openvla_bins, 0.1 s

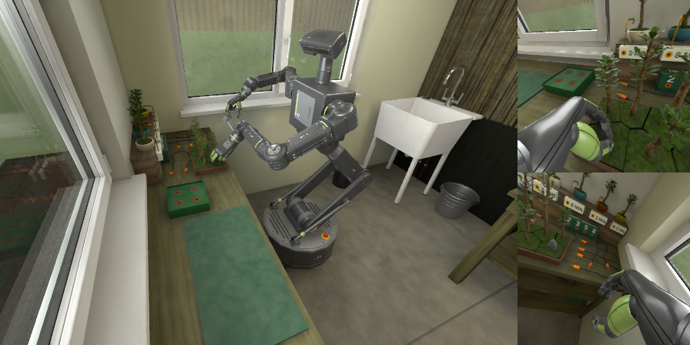R -158 -361 1494, -5 89 45, -100 -1 -10, 35, tips 15 22 124, 24 72 125, 6 72 126, -10 40 66, -21 39 59. L -226 -77 1223, -47 53 70, 51 -48 71, 19, tips 15 -28 124, 23 -61 125, 7 -65 125, -10 -43 56, -22 -41 51. Base. Camera 707, 3 -82 -58

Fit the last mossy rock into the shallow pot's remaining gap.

128 128 128 128 128 128 93 128 128 128 128 128 128 128 128 128 128 128 128 128 128 128 129 127 127 128 128 128 16 126 139 131 129 123 130 129 123 130 128 128 128 128 128 128 128 128 128
